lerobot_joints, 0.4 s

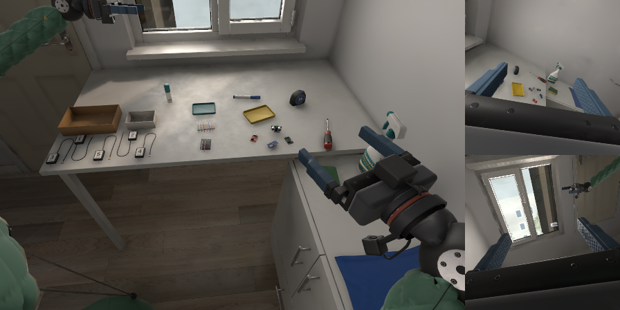R joints 15 40 22 120 -68 74 -36, 634 -398 458, 41 91 -7, -91 41 -4, 110. L joints 23 62 -8 119 -87 32 -2, 765 369 459, 74 -67 -7, -64 -73 25, 110. Torso joints 783. Camera 310 -466 746, 50 45 -74, 68 -74 1
{"right_j1.pos": 15.3, "right_j2.pos": 40.1, "right_j3.pos": 21.8, "right_j4.pos": 120.3, "right_j5.pos": -67.7, "right_j6.pos": 74.3, "right_j7.pos": -36.2, "right_grip.pos": 100, "left_j1.pos": 23.2, "left_j2.pos": 62.4, "left_j3.pos": -7.8, "left_j4.pos": 118.6, "left_j5.pos": -86.8, "left_j6.pos": 32.0, "left_j7.pos": -2.4, "left_grip.pos": 100, "t1.pos": 782.7}

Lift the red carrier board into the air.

{"right_j1.pos": 15.3, "right_j2.pos": 38.7, "right_j3.pos": 20.5, "right_j4.pos": 121.0, "right_j5.pos": -70.4, "right_j6.pos": 72.2, "right_j7.pos": -37.7, "right_grip.pos": 100, "left_j1.pos": 26.1, "left_j2.pos": 61.2, "left_j3.pos": -11.3, "left_j4.pos": 117.7, "left_j5.pos": -87.9, "left_j6.pos": 34.3, "left_j7.pos": -3.5, "left_grip.pos": 100, "t1.pos": 782.7}
